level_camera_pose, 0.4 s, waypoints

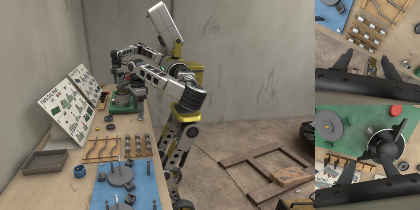R -290 387 1293, -1 100 1, 62 1 -78, 62. L -90 366 783, 0 100 0, -42 0 91, 71. Base. Camera 571, 0 40 92, 100 -1 0
R427597573499600501562501422062 L478591446500600500458500591071 B500500500

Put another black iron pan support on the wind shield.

R427599573500600500562500422067
